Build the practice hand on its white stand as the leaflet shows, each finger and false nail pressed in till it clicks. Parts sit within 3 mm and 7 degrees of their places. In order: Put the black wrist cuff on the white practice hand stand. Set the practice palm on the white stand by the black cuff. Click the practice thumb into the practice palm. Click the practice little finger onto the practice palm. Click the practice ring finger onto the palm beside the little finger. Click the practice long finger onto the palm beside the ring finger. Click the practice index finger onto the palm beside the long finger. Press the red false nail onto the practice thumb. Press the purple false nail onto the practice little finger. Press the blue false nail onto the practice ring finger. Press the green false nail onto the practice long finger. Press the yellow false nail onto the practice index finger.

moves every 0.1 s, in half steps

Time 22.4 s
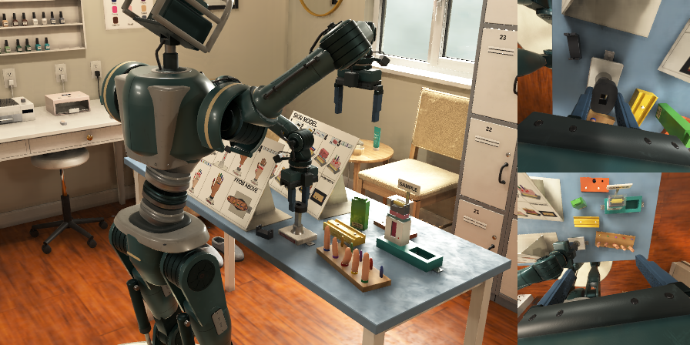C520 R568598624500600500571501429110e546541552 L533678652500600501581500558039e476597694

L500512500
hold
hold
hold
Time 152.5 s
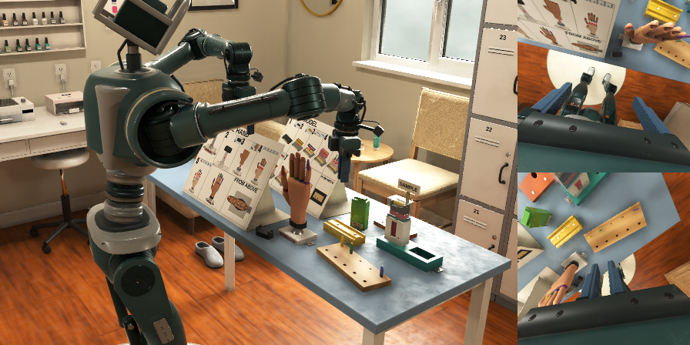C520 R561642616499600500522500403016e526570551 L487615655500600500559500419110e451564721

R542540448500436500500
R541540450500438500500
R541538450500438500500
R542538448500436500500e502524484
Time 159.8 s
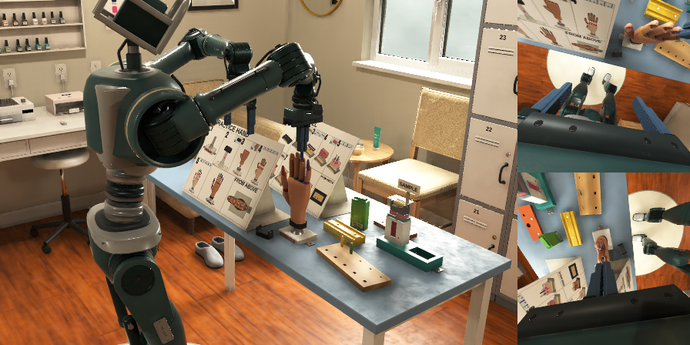C520 R534630650500600501419501441002e519556578 L487615655500600500559500419110e451564721

R500506502500500500500
R500508500
R500510498
R500510500
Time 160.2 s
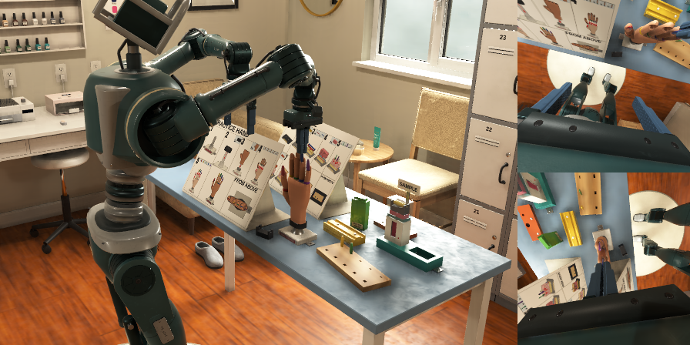C520 R534632650500600501419501441002e519557578 L487615655500600500559500419110e451564721

hold
hold
hold
R500506498
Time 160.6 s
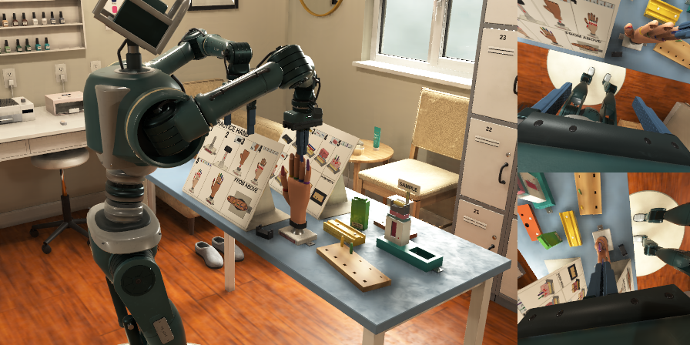C520 R534633651500600501419501441002e519557579 L487615655500600500559500419110e451564721

R500512498e500500504
R500516500e500502504
R500522500e502508504
R500524500e502508504
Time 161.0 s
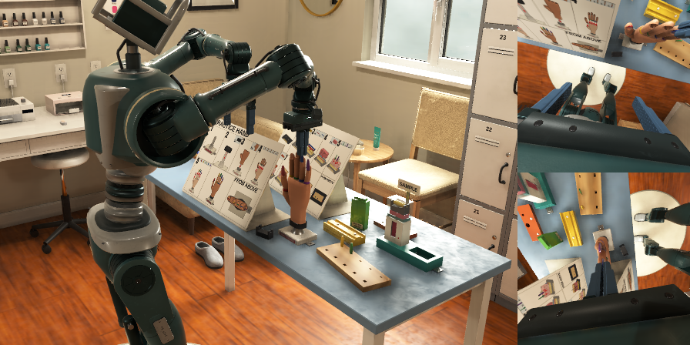C520 R534633651501600502419502441002e519557579 L487615654500600500559500419110e451564721

Re504510504
hold
hold
R500514498
R500506498
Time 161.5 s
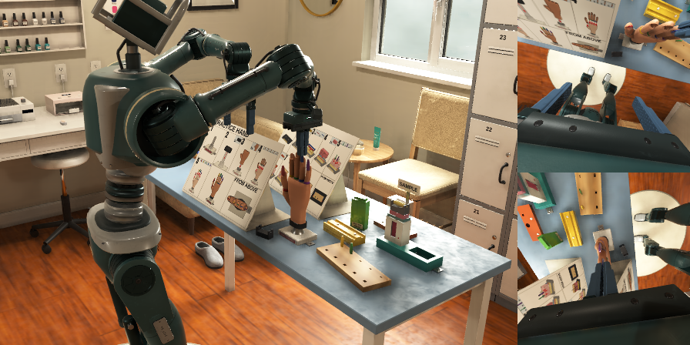C520 R534633650501600502419502441002e519557579 L487615654500600500559500419110e451564721

R500500500
R498494500
R498492500
R500490500
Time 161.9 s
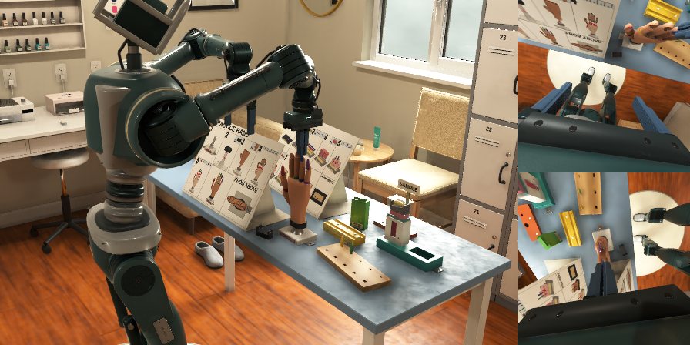C520 R534633651500600501419501441002e519557579 L488616655500600500559500419110e451564721

hold
hold
hold
R500502500
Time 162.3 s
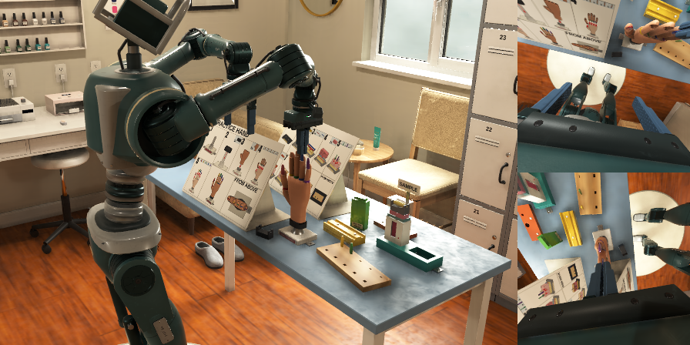C520 R534632651500600501419501441002e519557578 L488615655500600500559500419110e451564721

R500506500500500500514
R500506500
hold
hold
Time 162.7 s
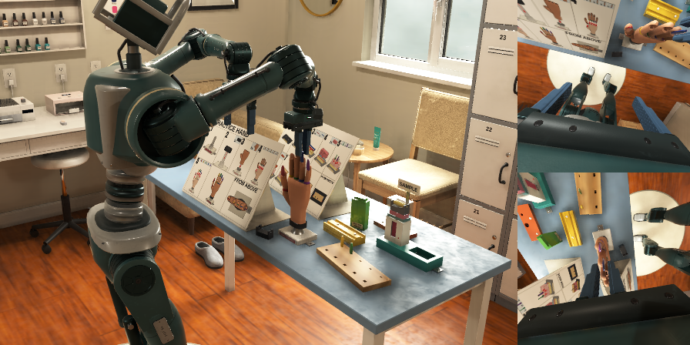C520 R534633651500600501419501441016e519557579 L487615655500600500559500419110e451564721

R500498498
R500480498500498500500
R502462496500494500500
R511456489500478500500
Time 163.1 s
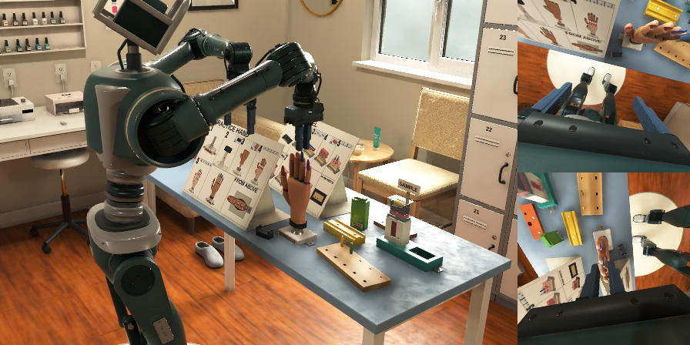C520 R534628650500600501422501438016e519556578 L487615655500600500559500419110e451564721

R522462480498460500500e500492482
R531478475498446500500e504500478
R533494471500440502500e511512475
R533502469500438502500e515518475
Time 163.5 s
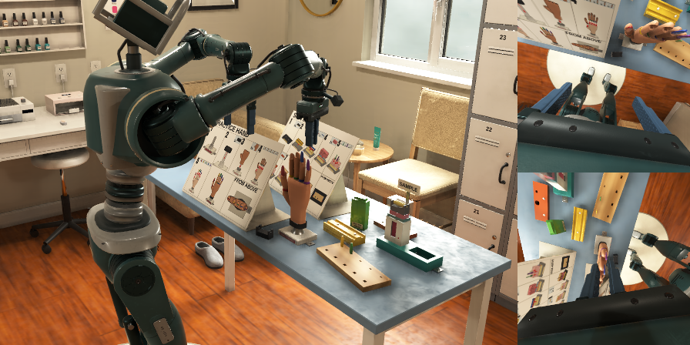C520 R541624644500600501453501412016e520556573 L487616655500600500559500419110e451564721

R533502469500438502500e513518475
R533500471500438502500e510516477
R533502471500438500500
R533514469500440500500
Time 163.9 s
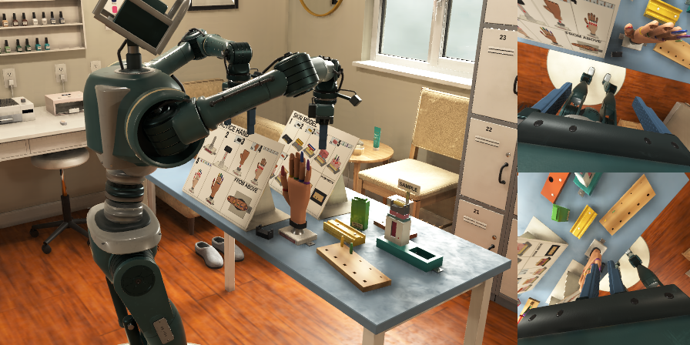C520 R547624639499600500491500400016e522560568 L487615655500600500559500419110e451564721

R533532469498440500500
R533548471498438500500
R533562471500438500504e514536485
R535568469500438502500e512538485
